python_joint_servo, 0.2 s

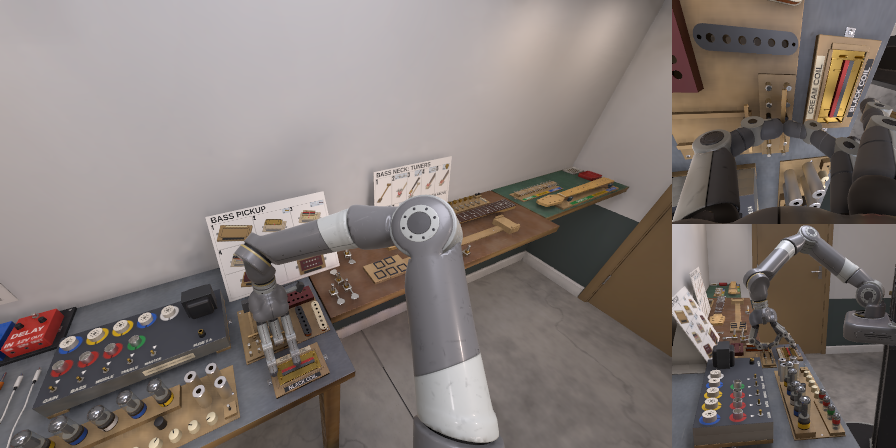R joints 10 51 64 102 -65 81 -156, 463 304 45, -17 -5 -98, -91 -37 17, 0, tips 0 -13 158, 30 105 171, 0 8 160, -30 104 172. Torso joints 744. Base. Camera 28 153 745, 81 -4 -58, -5 -100 0
arm.servo_j([0.168, 0.882, 1.112, 1.774, -1.142, 1.410, -2.731])
arm.gripper.move(0.000)
arm.move_thumb(0.000, -0.013, 0.158)
arm.move_index(0.030, 0.105, 0.171)
arm.move_middle(0.000, 0.008, 0.160)
arm.move_ring(-0.030, 0.104, 0.172)
torso.move(0.744)
base.move(0.000, 0.000, 0.000)

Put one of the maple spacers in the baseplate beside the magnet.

arm.servo_j([0.302, 0.838, 1.186, 1.936, -1.111, 1.343, -2.692])
arm.move_thumb(0.000, -0.009, 0.156)
arm.move_index(0.030, 0.100, 0.174)
arm.move_middle(0.000, 0.002, 0.157)
arm.move_ring(-0.030, 0.099, 0.175)
